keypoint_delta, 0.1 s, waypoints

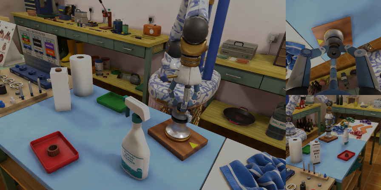R 159 350 604, 1 100 -1, 9 1 100, 31, tips 0 -22 146, 20 13 145, -22 13 145. Base. Camera 502, 3 47 88, 100 -6 0

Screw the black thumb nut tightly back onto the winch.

R500502500502500513498500487t500516492i478487488m522488488 B500500500
